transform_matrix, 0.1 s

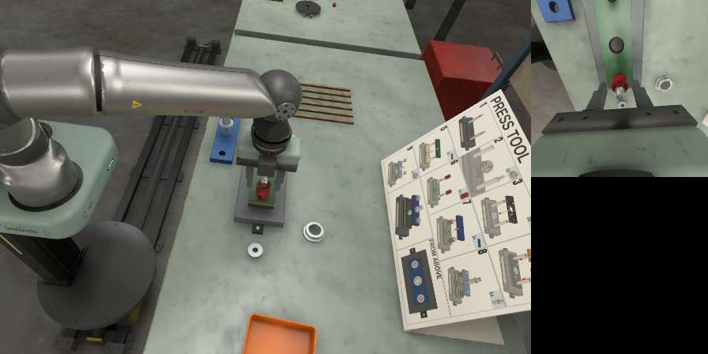R 570 -37 100, 0 0 -100, 100 0 0, 46. Base. Camera 558 -449 649, 2 61 -79, 99 9 9
matrix: 0.000 1.000 0.000 0.570 1.000 0.000 0.004 -0.037 0.004 0.000 -1.000 0.100; gripper: 0.046
base: 0.000 0.000 0.000

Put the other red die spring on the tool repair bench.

matrix: -0.001 1.000 0.001 0.570 1.000 0.001 0.003 -0.036 0.003 0.001 -1.000 0.083
